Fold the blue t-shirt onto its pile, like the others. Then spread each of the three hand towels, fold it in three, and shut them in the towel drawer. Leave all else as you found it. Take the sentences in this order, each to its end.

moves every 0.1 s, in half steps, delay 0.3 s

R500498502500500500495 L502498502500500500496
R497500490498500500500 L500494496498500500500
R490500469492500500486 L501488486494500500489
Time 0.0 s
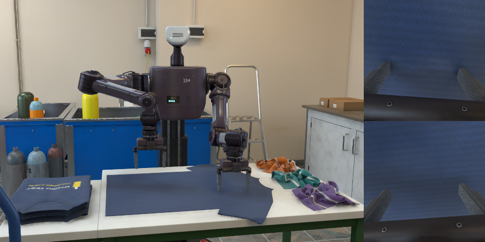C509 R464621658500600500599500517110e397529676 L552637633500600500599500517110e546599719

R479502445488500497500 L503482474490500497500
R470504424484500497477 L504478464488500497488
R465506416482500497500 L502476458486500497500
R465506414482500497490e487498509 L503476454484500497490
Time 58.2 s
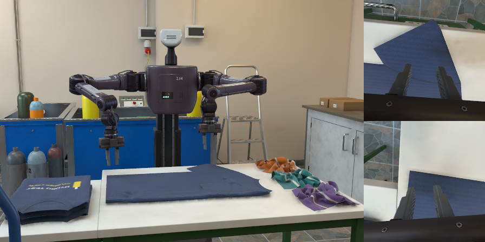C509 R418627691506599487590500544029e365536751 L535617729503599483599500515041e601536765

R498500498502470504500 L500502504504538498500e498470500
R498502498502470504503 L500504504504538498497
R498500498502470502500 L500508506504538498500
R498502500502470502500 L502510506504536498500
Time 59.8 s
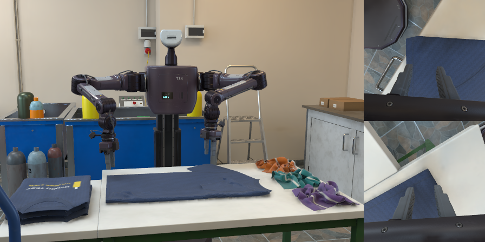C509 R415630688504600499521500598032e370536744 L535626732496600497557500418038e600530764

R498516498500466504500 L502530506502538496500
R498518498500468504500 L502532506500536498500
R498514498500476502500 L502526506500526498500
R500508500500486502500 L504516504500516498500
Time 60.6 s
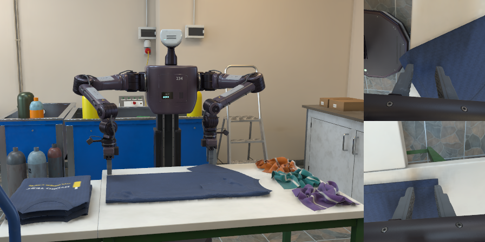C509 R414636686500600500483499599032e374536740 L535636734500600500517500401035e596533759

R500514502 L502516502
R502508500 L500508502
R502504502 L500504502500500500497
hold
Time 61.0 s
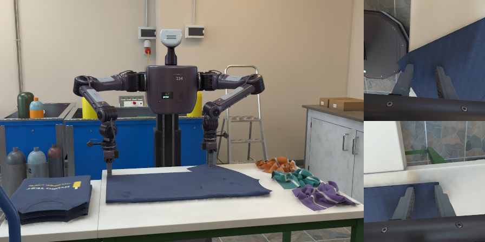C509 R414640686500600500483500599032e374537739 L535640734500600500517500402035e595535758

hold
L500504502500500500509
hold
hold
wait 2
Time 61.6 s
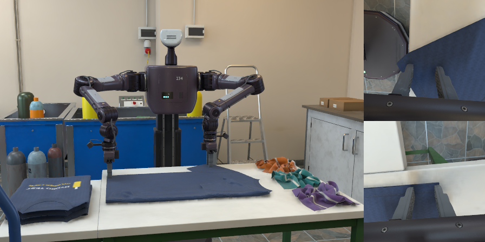C509 R414640686500600500483500599032e375537739 L535640734500600500517500401034e595535758

hold
hold
R500502502500500500497 L502504502500500500494
L502504500
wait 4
R500502502502500500494 L502504502500500500495
R500502500 L502504500
R502502498500500500496 L502504498500500500495
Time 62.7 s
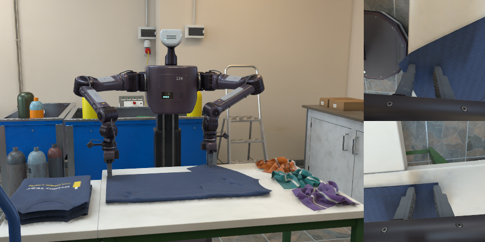C509 R414640686500600499483501599029e375537739 L535640733500600500517500401028e595535758

R502502498 L502504496
R502502498500500500494 L502504496500500500495
R502502496 L502504496
R500502498502500500496 L502504496500498500495
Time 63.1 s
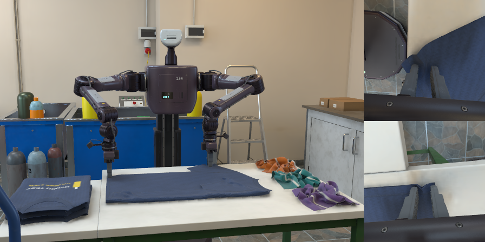C509 R414640685500600500483500599019e375537738 L535640733500600500517500401019e595535758

R500502498 L502504494e498496494
R502504498500500500497 L502504496500500500497
R502502496 L502504496
L502504498
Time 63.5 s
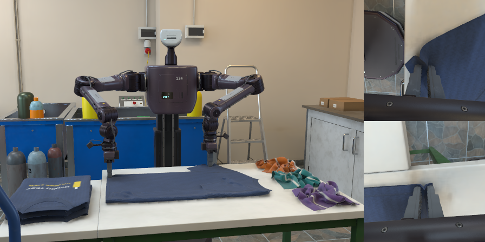C509 R414640684500600500483500598009e376537738 L536640732500600500517500402009e595535758

R500502496 L502504496
hold
R502502500500500500490
hold
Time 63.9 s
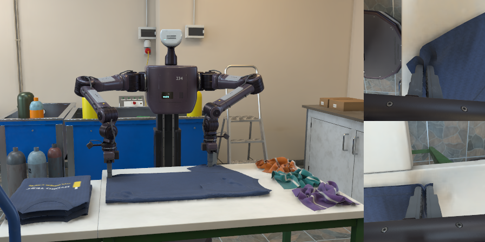C509 R415640683500600500483500598006e376537737 L536640731500600500517500401005e594534757

hold
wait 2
R502498502 L504490498
R502492500 L504476494
R502486498 L503460490
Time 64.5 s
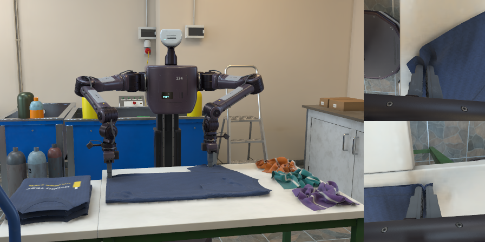C509 R415640683500600500483500598005e377537737 L536640730500600500517500401005e594534757

R500480496 L503448488
R500476496 L503444482
R502478494 L505448478
R504480492 L507450474e496468500
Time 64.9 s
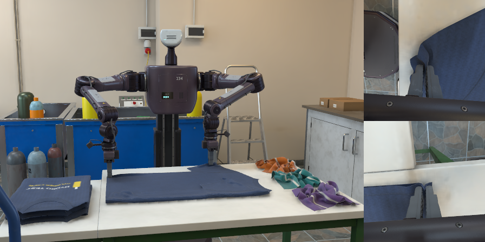C509 R415638682500600500483500598005e376537737 L536634728500600500517500401004e595531758

R503482490e511490489 L508452470
R503482490 L506454466
R505482488 L506458464e486462493
R505486488 L508462462e482464491
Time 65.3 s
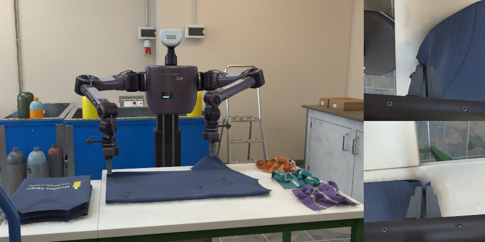C509 R415634680500600500483500598005e377535736 L537622723500600500517500401004e595524759

R503486486 L509464456e483476489
R503488484 L509468454e483486487
R505490484 L511472453e481488485
R505490484 L511476453e481490485
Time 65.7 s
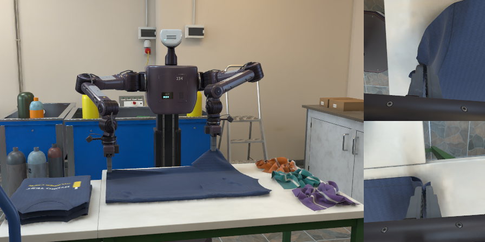C509 R416631677500600500483500598005e379534735 L539613714500600500517500401004e592517757

R505490484 L511480451e475492481
R505492484 L511484451e467480480
R503494484 L511484449e461476478
R503496484 L511486447e463490476
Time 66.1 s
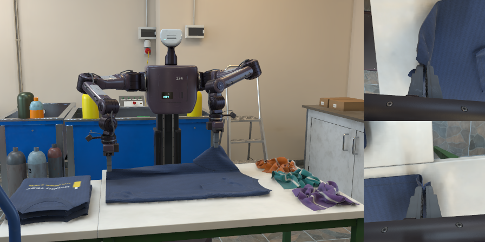C509 R416629673500600500483500598005e382533732 L541608703500600500517500401004e587515754

R503496484 L511490449e465500476
R505496488 L508494464
R504496494 L505496478
L504498492
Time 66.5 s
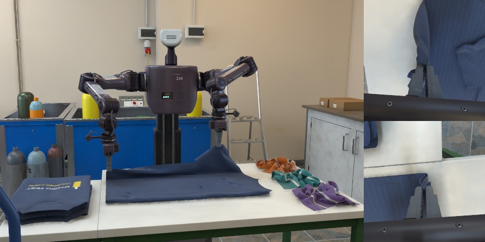C509 R417628669500600500483500598005e385533730 L543605691500600501517500401004e580512750

hold
hold
hold
hold
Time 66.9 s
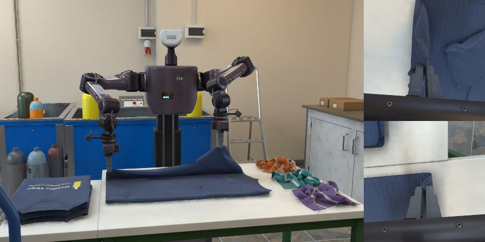C509 R417628667500600500483500598005e385533729 L543604686500600500517500401004e578512749

hold
hold
R500498506 L500498506 B501500500
R500498508 L500498508 B503500500
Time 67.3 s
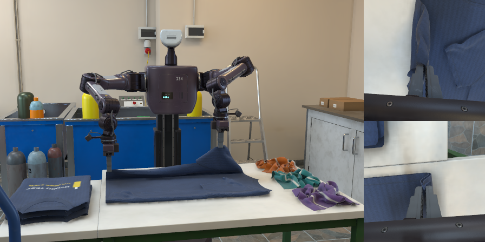C509 R417628667500600500483500598005e385533729 L543604686500600500517500401004e578512749

R499498512 L499498512 B505500500
R499498514 L499500514 B506500500
R499498518 L499500518 B508500500
R499498522 L499498522 B510500500
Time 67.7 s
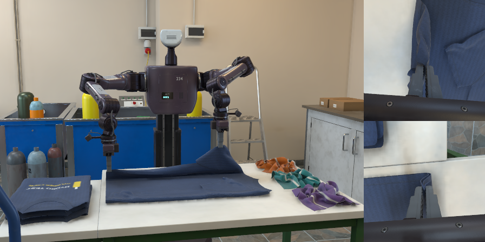C509 R417628667500600500483500598005e385533729 L543604686500600500517500401004e579512748

R497498526 L497498526 B511500500
R496498528 L496500528 B512500500
R496498530 L496500530 B514500500
R496498530 L496498532 B515500500
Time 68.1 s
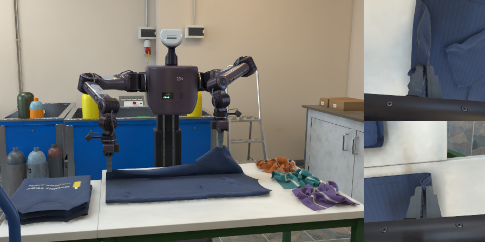C509 R417628667500600500483500598005e382533728 L543604686500600500517500401004e582511746

R494500532 L496500532 B515500500
R494498534 L496500532 B515500500
R496498536 L496498534 B516500500
R496498534 L496498536 B516500500
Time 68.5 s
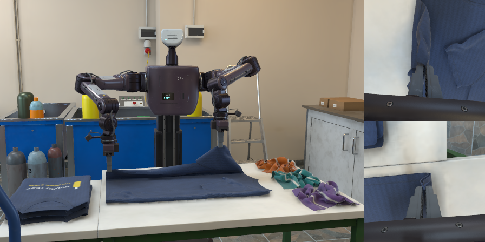C509 R417628667500600500483500598005e379533725 L543604687500600500517500401004e587511742

R496498534 L496500534e510496509 B516500501
R496498532 L496500532e508494508 B515500501
R496498532 L496498532 B515500500
R494498530 L496498532 B514500500
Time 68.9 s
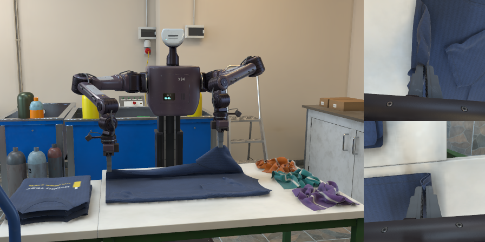C509 R417628667500600500483500598005e376533723 L543604687500600500517500401004e591511738

R496498528 L496498528 B513500500
R496498526 L496500526 B512500500
R499498522 L497500524 B510500500
R499498518 L499500520 B509500500
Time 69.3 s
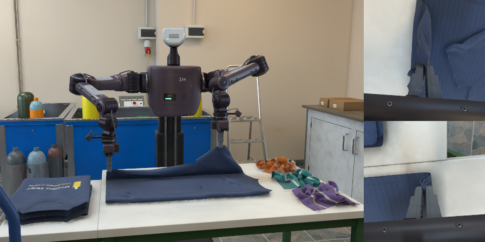C509 R417628667500600500483500598005e373534721 L544604687500600500517500402004e595511735

R499498518 L499498516 B507500500
R499498514 L499498512 B505500500
R499498510 L499498510 B503500500
hold
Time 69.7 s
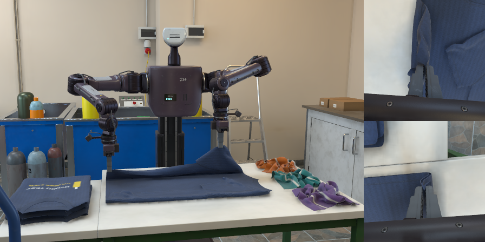C509 R418628667500600500482500598005e372534720 L543604687500600500517500402004e597511732

hold
hold
hold
hold
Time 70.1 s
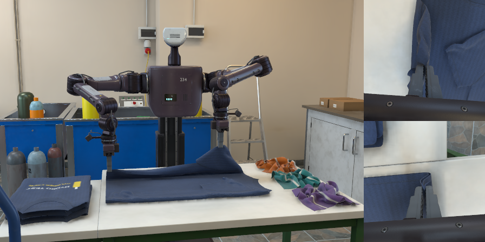C509 R417628667500600500483500598005e372534720 L543604687500600500517500402004e597511731

R502500498502500500500 L503500490
R502500494 L505502476
R503500488504500502500 L508504464502500500500
R503502486506500502500 L511506457
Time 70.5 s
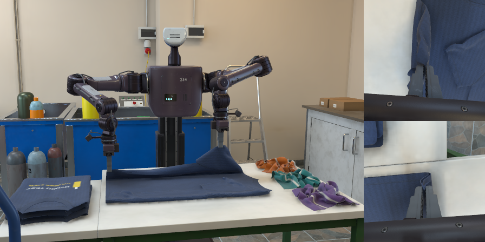C509 R418628667500600501483499598005e372534719 L543604686500600500517500401004e597511731

R505504486506500500500 L511510455502500502500
R503504486506500500500 L509514454502500502500
R503504488506500502500 L509516454502500500500
R503504490506500502500e526494471 L509518456e481510481
